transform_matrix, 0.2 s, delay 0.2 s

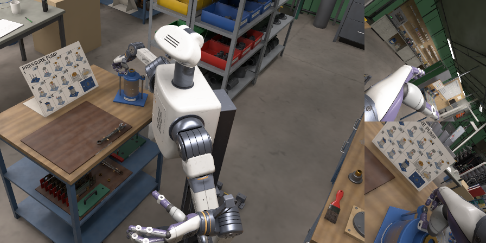R 137 -803 175, -7 -7 -100, 75 -66 0, 11, tips 18 29 107, 17 66 108, 6 44 74, -10 40 66, -21 39 60. L 292 477 592, 74 -65 15, -66 -75 3, 96, tips 15 12 123, 21 -106 124, 4 -106 125, -13 -107 122, -28 -104 102. Base. Camera 437 986 1324, -29 -72 -63, -95 29 11
right matrix: 0.660 0.748 -0.065 0.137 0.745 -0.664 -0.069 -0.803 -0.095 -0.003 -0.995 0.175; gripper: 0.011; thumb: 0.018 0.029 0.107; index: 0.017 0.066 0.108; middle: 0.006 0.044 0.074; ring: -0.010 0.040 0.066; little: -0.021 0.039 0.060
left matrix: -0.099 -0.662 0.743 0.292 0.122 -0.749 -0.651 0.477 0.988 0.026 0.155 0.592; gripper: 0.096; thumb: 0.015 0.012 0.123; index: 0.021 -0.106 0.124; middle: 0.004 -0.106 0.125; ring: -0.013 -0.107 0.122; little: -0.028 -0.104 0.102
base: 0.000 0.000 0.000

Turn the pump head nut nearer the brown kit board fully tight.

right matrix: 0.660 0.749 -0.063 0.136 0.746 -0.662 -0.070 -0.804 -0.094 0.000 -0.996 0.173; gripper: 0.005; thumb: 0.018 0.033 0.106; index: 0.018 0.062 0.108
left matrix: -0.100 -0.662 0.743 0.291 0.122 -0.749 -0.651 0.477 0.988 0.025 0.156 0.592
